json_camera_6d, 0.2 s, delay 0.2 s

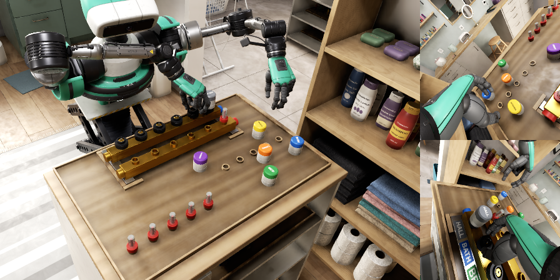R -56 -111 1259, -5 75 65, 98 18 -13, 33, tips 16 25 124, 24 71 125, 7 75 126, -10 41 65, -22 39 59. L 203 -131 1205, -7 75 66, -30 -64 70, 47, tips 15 -16 124, 24 -78 125, 6 -78 125, -10 -40 66, -21 -39 59. Base. Camera 1707, 6 -75 -66
{"right": {"position": [-0.056, -0.111, 1.259], "rotation": [0.211, -0.632, 0.746, 0.976, 0.176, -0.126], "gripper": 0.033, "thumb": [0.016, 0.025, 0.124], "index": [0.024, 0.071, 0.125], "middle": [0.007, 0.075, 0.126], "ring": [-0.010, 0.041, 0.065], "little": [-0.022, 0.039, 0.059]}, "left": {"position": [0.203, -0.131, 1.205], "rotation": [-0.950, 0.150, -0.273, -0.304, -0.642, 0.704], "gripper": 0.047, "thumb": [0.015, -0.016, 0.124], "index": [0.024, -0.078, 0.125], "middle": [0.006, -0.078, 0.125], "ring": [-0.010, -0.040, 0.066], "little": [-0.021, -0.039, 0.059]}, "base": [0.000, 0.000, 0.000]}

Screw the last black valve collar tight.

{"right": {"position": [-0.055, -0.110, 1.259], "rotation": [0.211, -0.633, 0.745, 0.976, 0.177, -0.126], "gripper": 0.047, "thumb": [0.015, 0.019, 0.125], "index": [0.024, 0.077, 0.125], "middle": [0.007, 0.082, 0.125], "ring": [-0.010, 0.041, 0.065], "little": [-0.021, 0.039, 0.059]}, "left": {"position": [0.203, -0.130, 1.205], "rotation": [-0.950, 0.150, -0.273, -0.304, -0.643, 0.703], "gripper": 0.048, "thumb": [0.016, -0.015, 0.124], "index": [0.024, -0.079, 0.125], "middle": [0.006, -0.078, 0.125], "ring": [-0.010, -0.040, 0.066], "little": [-0.021, -0.039, 0.060]}, "base": [0.000, 0.000, 0.000]}
